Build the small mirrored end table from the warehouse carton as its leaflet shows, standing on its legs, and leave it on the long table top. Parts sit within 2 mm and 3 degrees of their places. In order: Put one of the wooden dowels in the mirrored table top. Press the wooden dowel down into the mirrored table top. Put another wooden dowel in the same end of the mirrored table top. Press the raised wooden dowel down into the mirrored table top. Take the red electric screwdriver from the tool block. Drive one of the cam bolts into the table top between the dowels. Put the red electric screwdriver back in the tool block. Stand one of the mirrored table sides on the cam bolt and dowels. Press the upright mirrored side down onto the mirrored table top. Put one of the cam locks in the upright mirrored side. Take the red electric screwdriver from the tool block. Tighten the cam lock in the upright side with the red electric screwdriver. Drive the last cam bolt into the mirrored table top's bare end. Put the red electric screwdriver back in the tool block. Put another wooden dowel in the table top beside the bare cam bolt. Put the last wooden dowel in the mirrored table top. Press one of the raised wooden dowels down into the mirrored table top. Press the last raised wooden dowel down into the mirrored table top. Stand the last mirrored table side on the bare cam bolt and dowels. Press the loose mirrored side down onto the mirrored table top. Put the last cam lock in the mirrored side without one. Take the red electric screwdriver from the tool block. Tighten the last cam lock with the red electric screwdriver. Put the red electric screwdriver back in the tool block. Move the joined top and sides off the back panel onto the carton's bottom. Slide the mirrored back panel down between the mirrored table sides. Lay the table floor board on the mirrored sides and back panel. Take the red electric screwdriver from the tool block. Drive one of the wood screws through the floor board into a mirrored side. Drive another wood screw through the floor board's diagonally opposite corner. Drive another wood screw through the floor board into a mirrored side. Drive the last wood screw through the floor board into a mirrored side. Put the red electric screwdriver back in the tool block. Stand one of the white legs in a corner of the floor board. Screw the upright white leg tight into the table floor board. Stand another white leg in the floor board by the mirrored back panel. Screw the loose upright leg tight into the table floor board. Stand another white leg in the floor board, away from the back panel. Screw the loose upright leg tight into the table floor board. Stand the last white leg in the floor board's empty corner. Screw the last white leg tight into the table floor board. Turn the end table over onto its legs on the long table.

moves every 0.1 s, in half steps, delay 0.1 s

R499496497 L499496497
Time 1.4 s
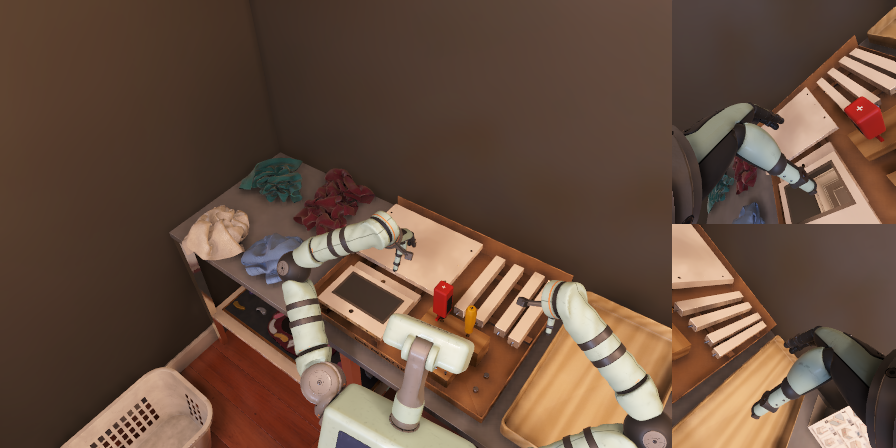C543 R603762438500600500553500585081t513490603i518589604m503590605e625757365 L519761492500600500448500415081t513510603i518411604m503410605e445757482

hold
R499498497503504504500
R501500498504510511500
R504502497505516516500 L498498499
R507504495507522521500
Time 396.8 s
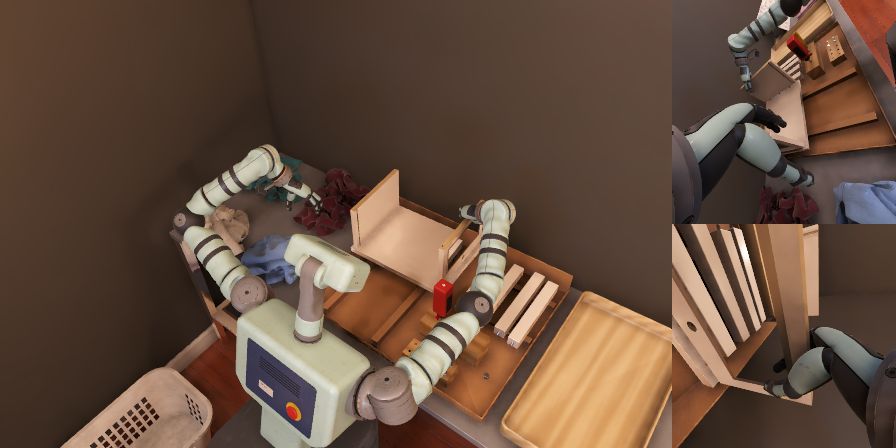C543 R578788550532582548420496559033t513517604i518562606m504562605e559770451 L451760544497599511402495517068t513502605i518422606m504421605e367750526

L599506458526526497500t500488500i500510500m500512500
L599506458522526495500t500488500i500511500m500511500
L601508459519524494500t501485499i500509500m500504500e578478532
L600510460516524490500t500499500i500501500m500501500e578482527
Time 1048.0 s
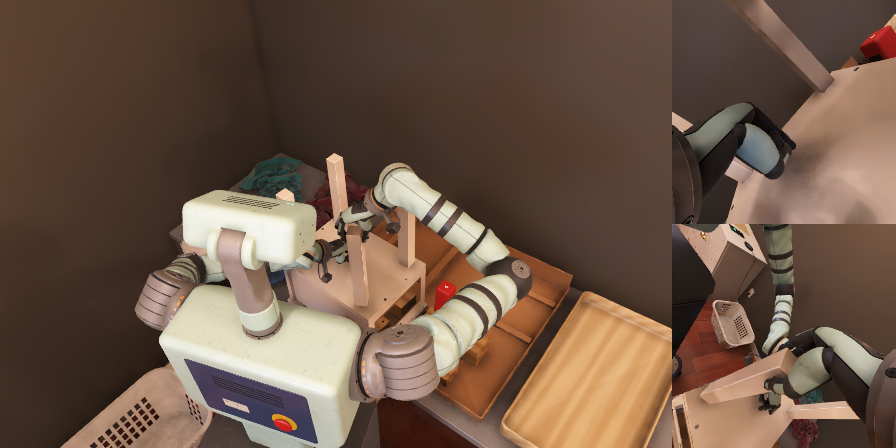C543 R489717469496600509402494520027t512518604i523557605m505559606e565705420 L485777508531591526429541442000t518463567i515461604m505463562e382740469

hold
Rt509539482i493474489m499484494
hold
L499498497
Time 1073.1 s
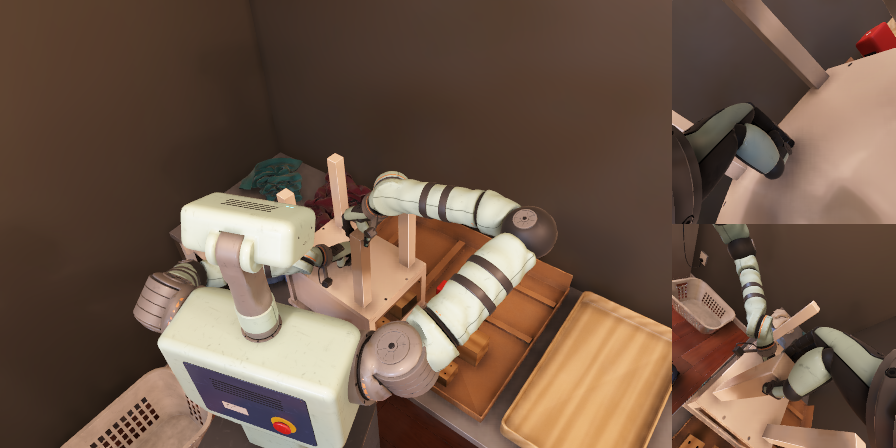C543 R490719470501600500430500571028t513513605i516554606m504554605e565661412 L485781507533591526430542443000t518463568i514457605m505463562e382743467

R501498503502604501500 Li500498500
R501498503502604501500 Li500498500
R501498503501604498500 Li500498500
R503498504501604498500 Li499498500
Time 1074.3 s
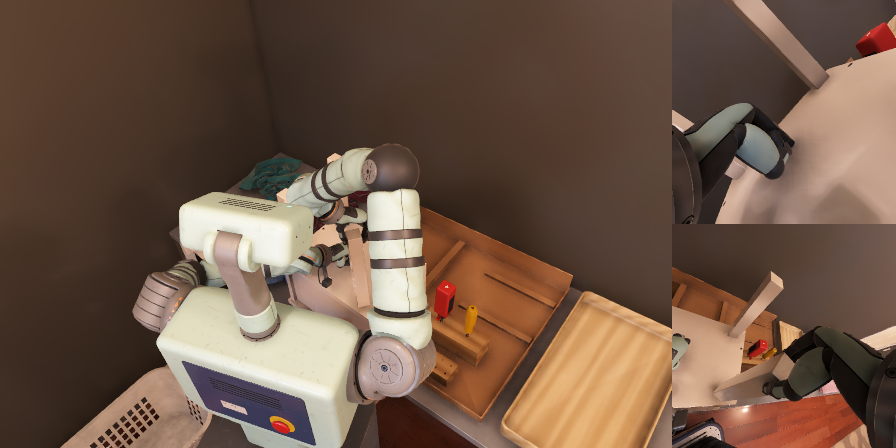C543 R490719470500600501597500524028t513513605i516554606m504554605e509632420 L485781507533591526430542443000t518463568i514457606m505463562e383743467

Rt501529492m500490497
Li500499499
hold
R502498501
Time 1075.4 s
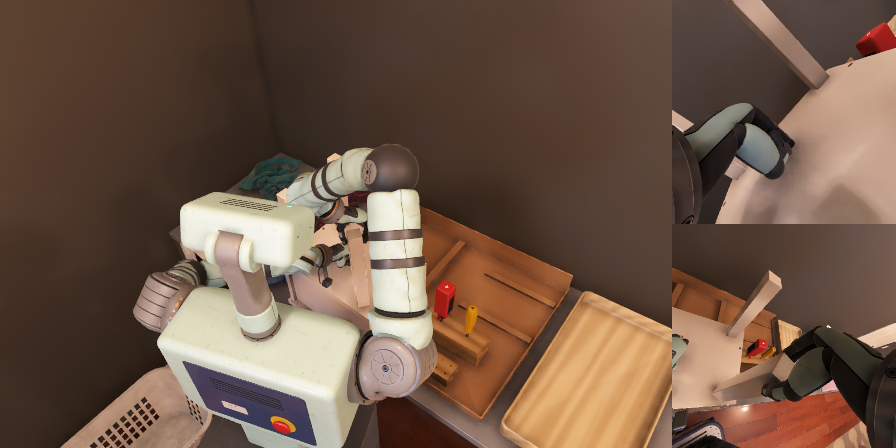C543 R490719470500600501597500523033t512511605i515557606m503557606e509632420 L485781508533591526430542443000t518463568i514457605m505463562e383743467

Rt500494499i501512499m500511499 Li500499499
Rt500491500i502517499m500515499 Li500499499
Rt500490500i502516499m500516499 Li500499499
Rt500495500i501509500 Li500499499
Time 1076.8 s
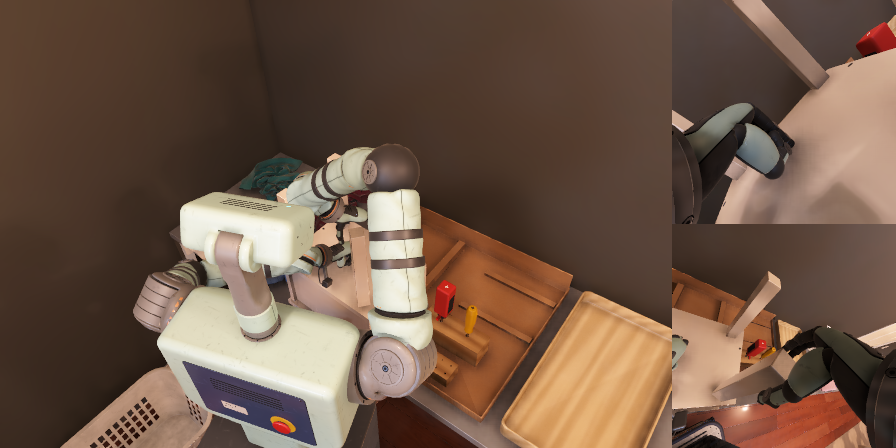C543 R490718470500600500597500523061t513503605i518576605m503576605e509632420 L485781507533591526430542443000t518463568i514457605m505463562e383743467

Li500500499
Li500500499
Li500500499
Li500500499
Li500500499
Li500500499
Li500500499
R507496504 Li500500499
R515490505501500503500 Li500500499
R520490505 Li500500499
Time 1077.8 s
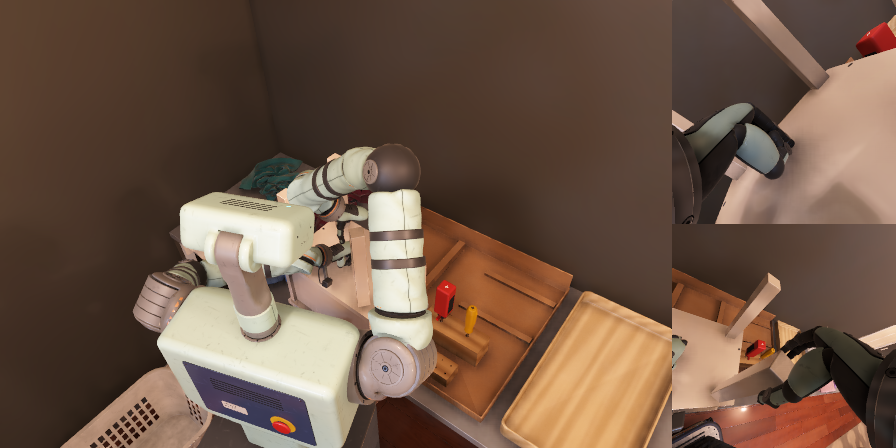C543 R491717470500600500597500524061t513503605i518576605m503576605e509632420 L485781507533591526430542443000t518463568i514457605m505463562e383743467

R521496504 Li500500499
R518498504 Li500500499
R515498505 Li500500499
R511498510500498500500 Li500500499
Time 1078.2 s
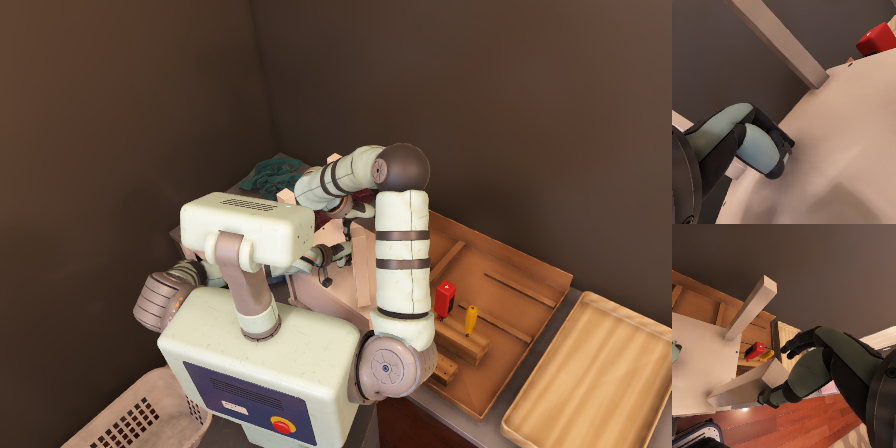C543 R494717471499600500597501524061t513503605i518576605m503576605e513631419 L485781508533591526430542443000t518463568i514457605m505463562e383743467

R507498517500494500500 Li500500499
R507500521500492500500 Li500500499
R510500521500492500500 Li500500499
R515498519500490500500 Li500500499
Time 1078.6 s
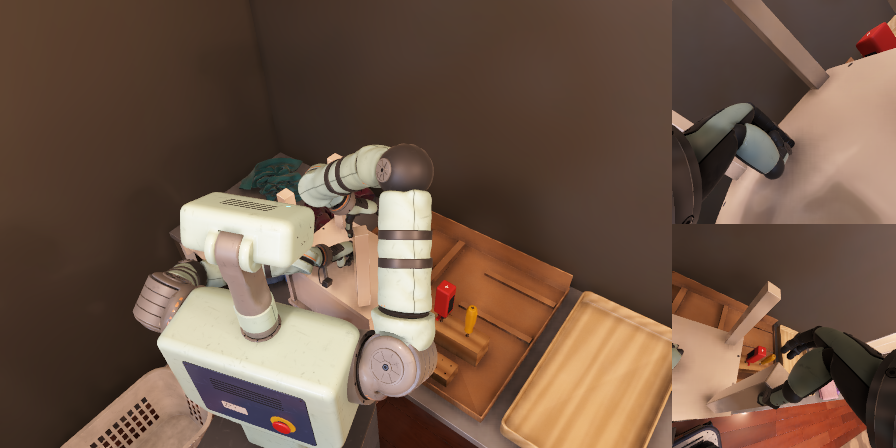C543 R496717474499600500596501528062t512502604i518576605m503576605e515633420 L485781508533591526430542443000t518463568i514457605m505463562e383743467

R520498514500490500500t501502500 Li500500499
R521500508500490500500 Li500500499
R521500502500490500500t501503500 Li500500499
R521498495500490500500 Li500500499
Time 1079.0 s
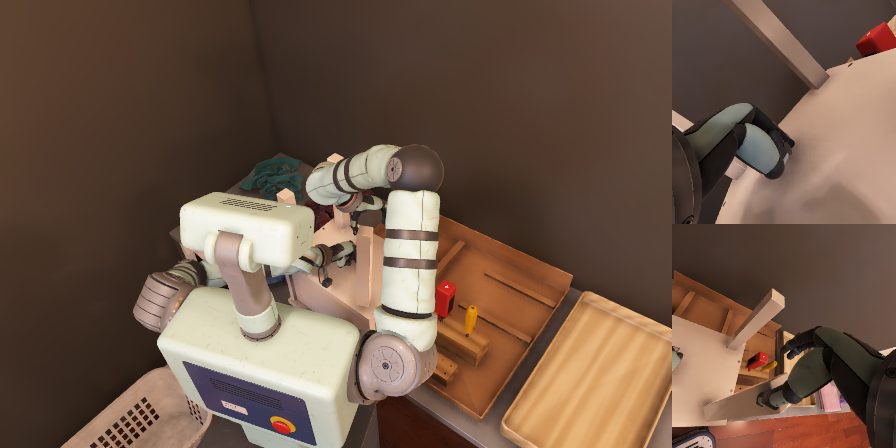C543 R500717476499600500593501537063t513501604i518576605m503576605e520634420 L485781507533591526430542443000t518463568i514457605m505463562e383743467

R520498487500488500500t500504500 Li500500499
R513500482500488500500 Li500500499
R504500479500488500500t497504500 Li500500499
R492498480500488500500 Li500500499
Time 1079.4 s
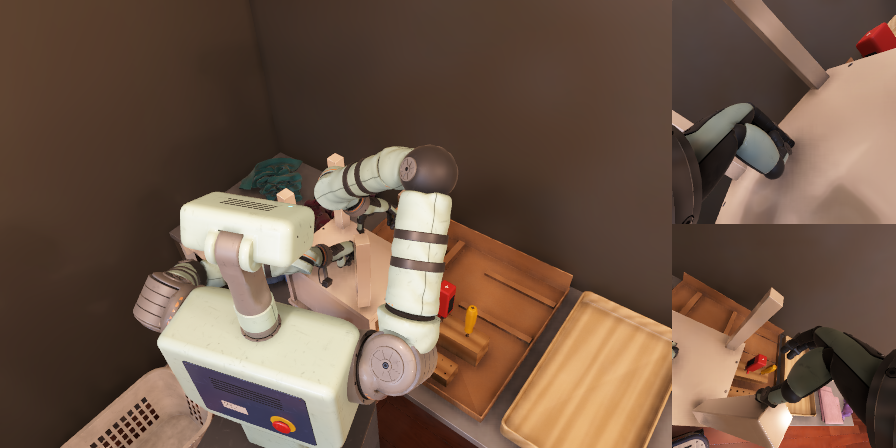C543 R502717474499600500590500544060t516504604i518576605m503576605e524633418 L485781508533591526430542443000t518463568i514457605m505463562e383743467

R482498482500488500500t495501500 Li500500499
R474500489500488500500e498500504
R468500502500486500500t497497500 Li500499499
R469498518500486500500t499495500 Li500499499
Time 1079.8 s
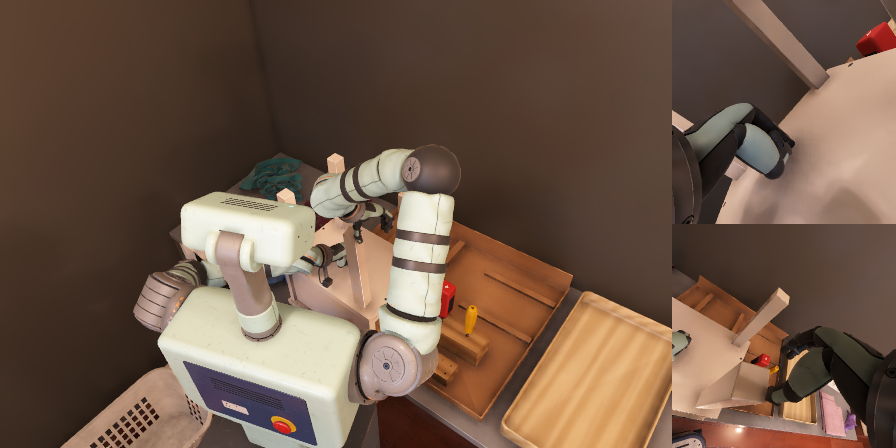C543 R498717471500600500585500552056t510508604i518576605m503576605e524632417 L485780508533591526430542443000t518463568i514458605m505463562e383742467

R476498530500486500500t501495500 Li500499499
R490500538500486500500t503496500 Li500500499
R505500538502486501500t505499500 Li500500499
R521500530501486503500t505501501 Li500500499
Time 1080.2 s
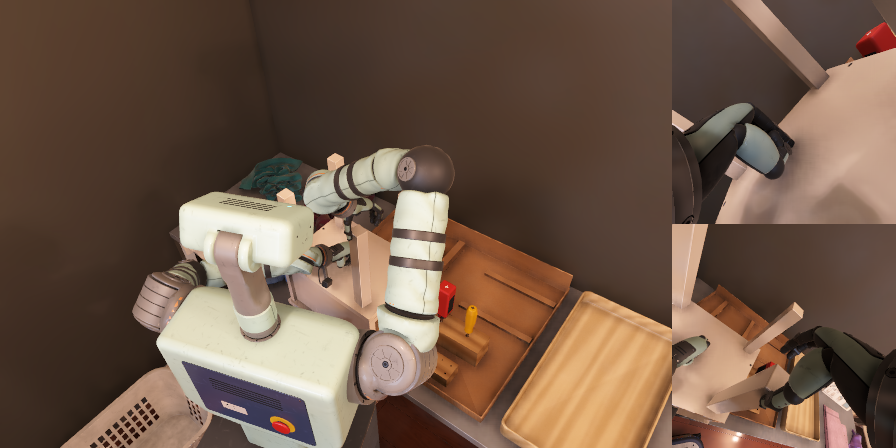C543 R493717477500600500579500561064t509500604i518576605m503576605e523634421 L485781507533591526430542443000t518463568i514457605m505463562e383742467

R530498520500486500500t504503501 Li500500499
R533500505500486500500t501505501 Li500500499
R532500489500486500500 Li500500499
R522500478500486500500t497505500 Li500500499
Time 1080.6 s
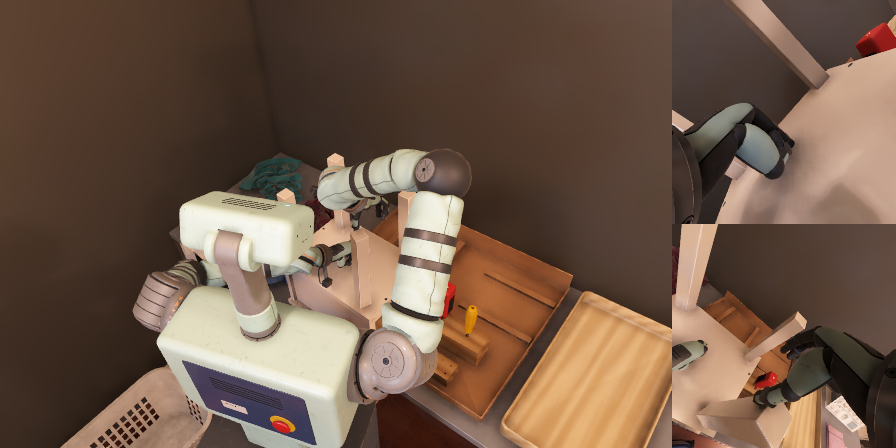C543 R499717480500600500572500569062t517502605i518576605m503576605e530637421 L485781508533591526430542443000t518463568i514457605m505463562e383742467

R509500469500486500500t495502499 Li500500499
R492500467500486500500t495499499 Li500500499
R476500472500486500500t496496499 Li500499499
R465498485500486500500t498495500
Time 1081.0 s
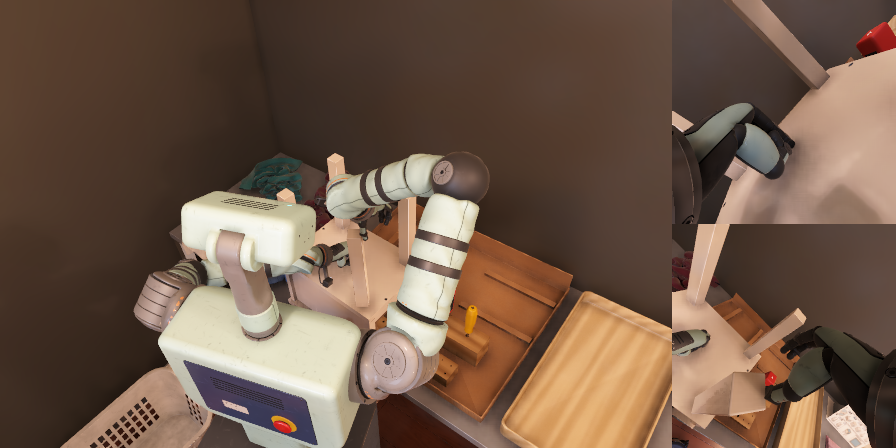C543 R499717474500600500564500576056t511508604i518576605m503576605e536636417 L485780508533591526430542443000t518463568i514458605m505463562e383742467

R459498502500486500500t500495500
R462498517500486500500t502496500 Li500499499
R473500531500486500500t504497500 Li500499499
R489500539499486502500t505500500 Li500500499
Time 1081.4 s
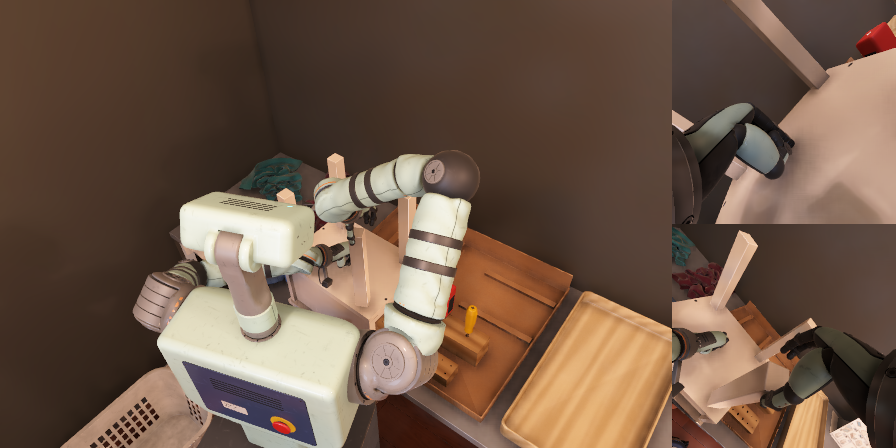C543 R491717476500600500554500584064t510500604i518576605m503576605e532637420 L485781507533591526430542443000t518463568i514457605m505463562e383742467

R506500541499486502500 Li500500499
R522500533502486501500t503503500 Li500500499
R532500520502486501500t501503500 Li500500499
R537498503500486500500t499503501 Li500500499
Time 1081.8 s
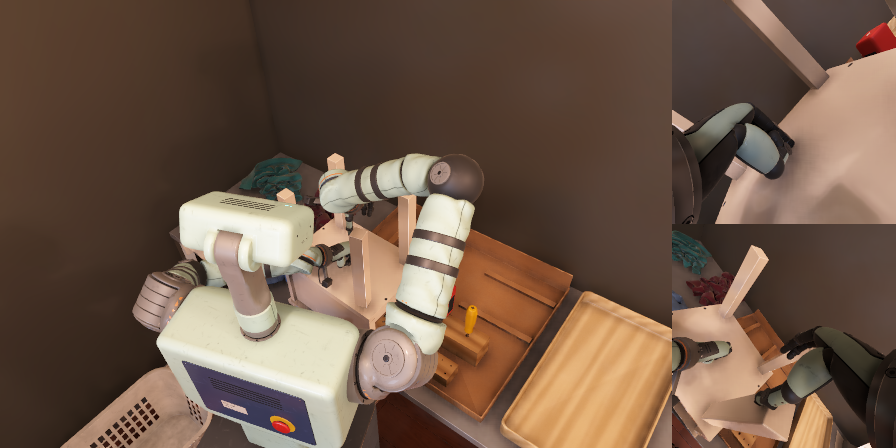C543 R492717482500600500546500589063t516501604i518576605m503576605e536641422 L485781507533591526430542443000t518463568i514457605m505463562e383742467

R534500486500486500500t496503501 Li500500499
R523500471500486500500t494501500 Li500500499
R508500462500486500500t494498500
R490500462500484500500t496495499
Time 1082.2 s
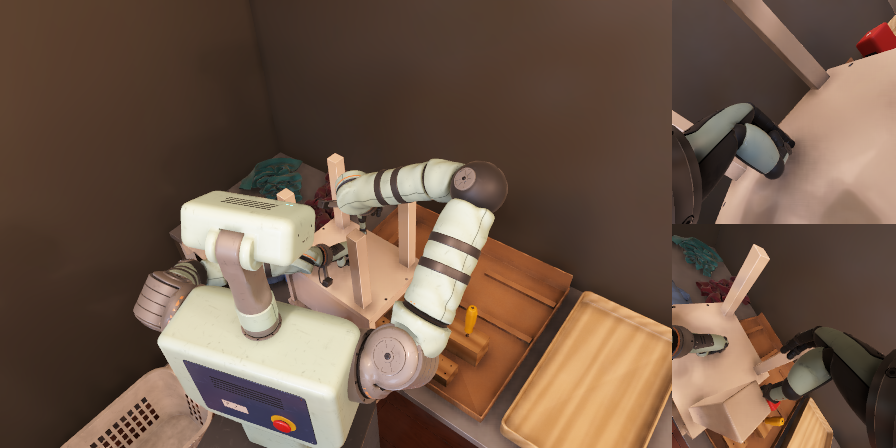C543 R498717479500600500537500593055t513508605i518576605m503576605e544642418 L485780508533591526430542443000t518463568i514458605m505463562e383742467

R472498471500484500500t499493499 Li500498500
R461498485500486500500 Li500498500
R457500501500488500500t502496500 Li500499500
R462500517500486500500t504498500
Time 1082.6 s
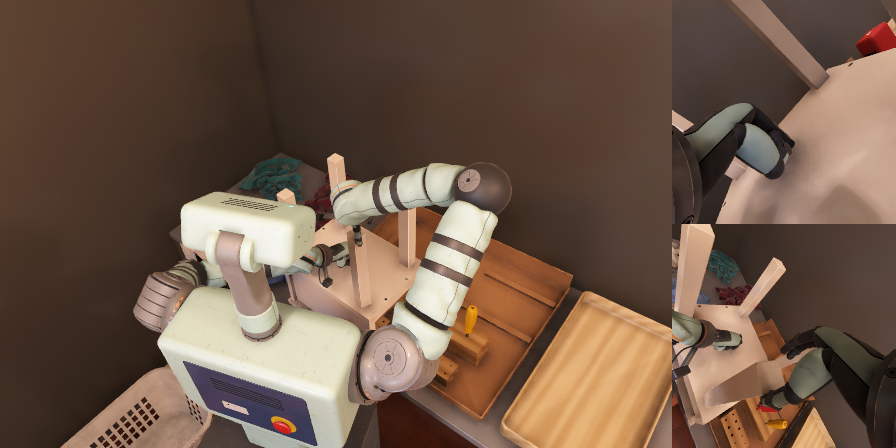C543 R492717474500600501526500597062t509501604i518576605m503576605e545642417 L485780507533591526430542443000t518463568i514457605m505463562e383742467

R473498531499486502500 Li500499499
R490498538499486502500t504502501 Li500499499
R507500539500486500500t503503501 Li500500499
R520500532502486501500t501504501 Li500500499
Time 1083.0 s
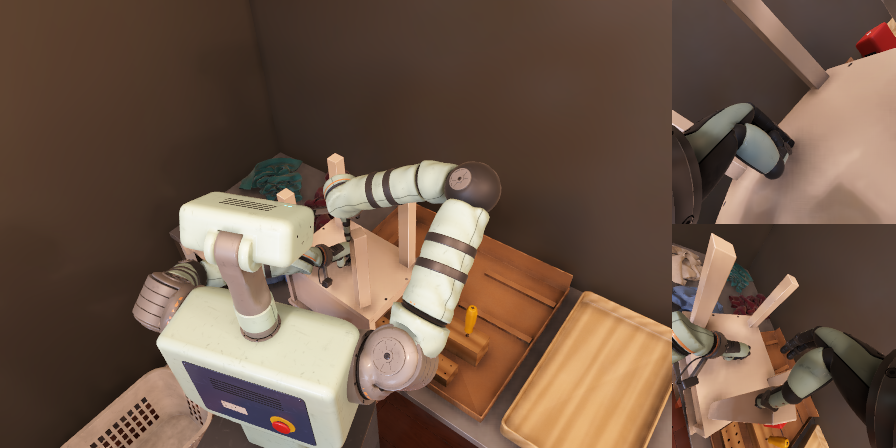C543 R487717480500600500515500599065t514498604i518576605m503576605e543645421 L485781507533591526430542443000t518463568i514457605m505463562e383742467

R530500520502486501500t499506500 Li500500499
R537500503500486500500t496505500 Li500500499
R537500485500486500500t494502500 Li500500499
R526500470500486500500t493498500 Li500500499
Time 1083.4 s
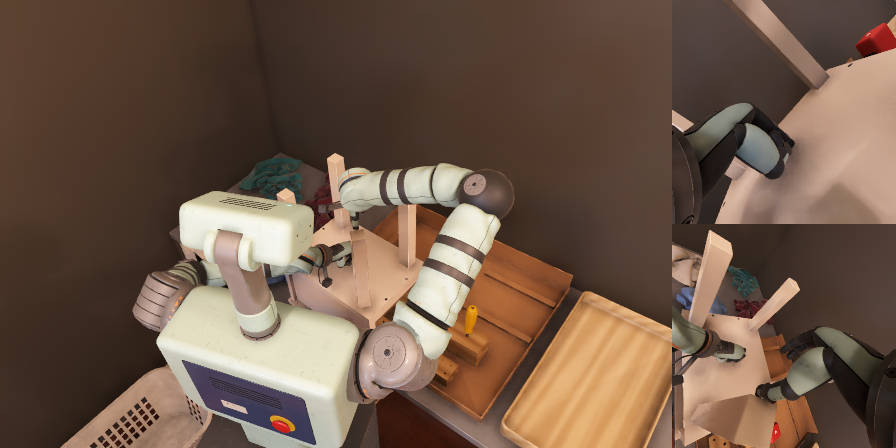C543 R492717483500600500505500600055t517508605i518576605m503576605e549649420 L485781508534591526430542443000t518463568i514457605m505463562e383742467

R511502461500486500500t495494499 Li500499499
R500500469500490500500t498493499 Li500499500
R496498485t500493499 Li500498500
Rt501495499 Li500498500
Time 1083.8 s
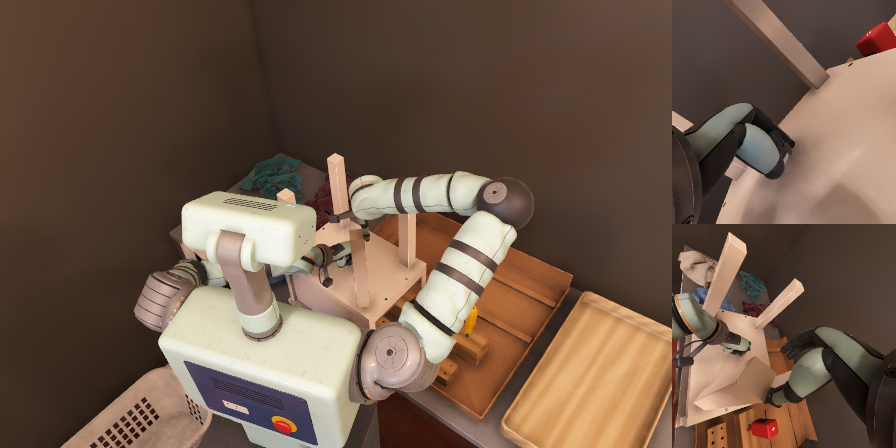C543 R495718477500600500497500600059t509505604i518576605m503576605e555650415 L485780508533591526430542443000t518463568i514458605m505463562e383742467

Rt502496500 Li500499500
Rt503497500 Li500499499
Rt504498500 Li500499499
Rt504500500 Li500499499
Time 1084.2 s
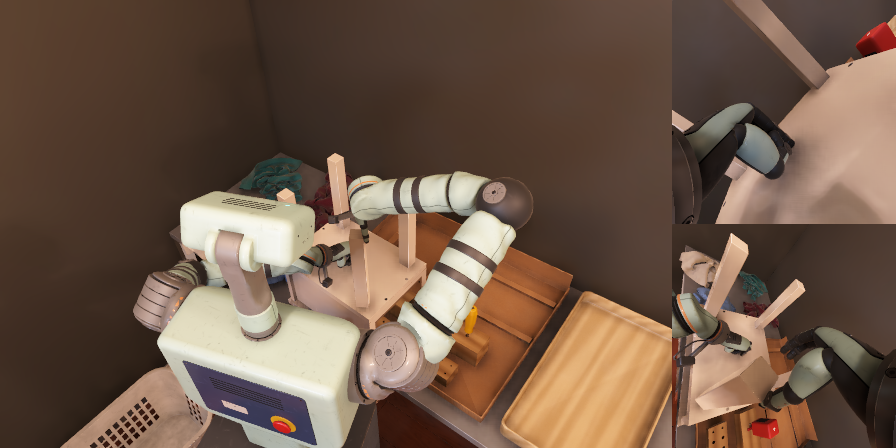C543 R494718477500600500497500600063t510500604i518576605m503576605e555649415 L485780508533591526430542443000t518463568i514457605m505463562e383742467

hold
Rt504501501
hold
R496498498500498500500t504502501
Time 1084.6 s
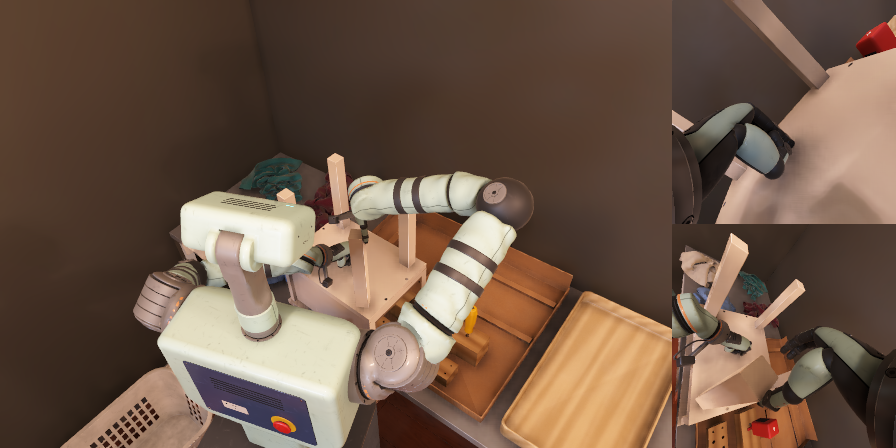C543 R495718477500600500497500600063t512500604i518576605m503576605e555649415 L485780508533591526430542443000t518463568i514457605m505463562e383742467

R485498490500494500500 Li500499500
R472500484500488500500t503503500
R462498490500486500500 Li500498500
R458498504499486502500 Li500498500
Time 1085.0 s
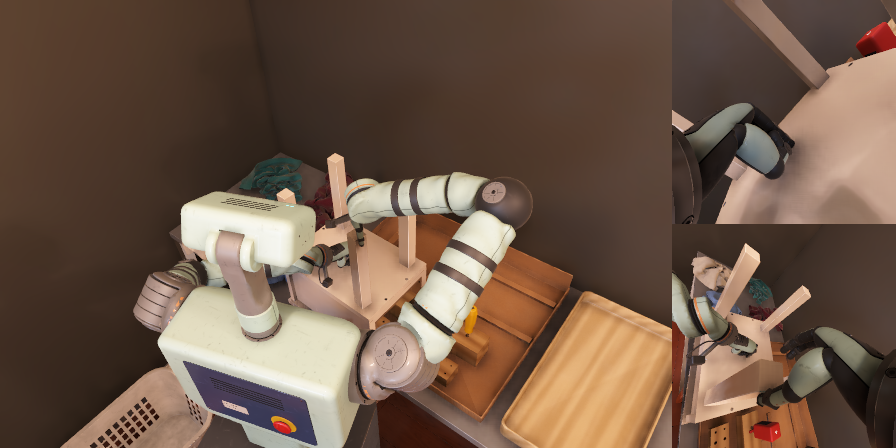C543 R491718474500600500490500600062t513501604i518576605m503576605e554649415 L485781508533591526430542443000t518463568i514457605m505463562e383742467

R464498522499486502500t503504501 Li500499500
R477500533500486500500 Li500499499
R495500538500486500500t500505501 Li500499499
R511500537502484501500 Li500500499
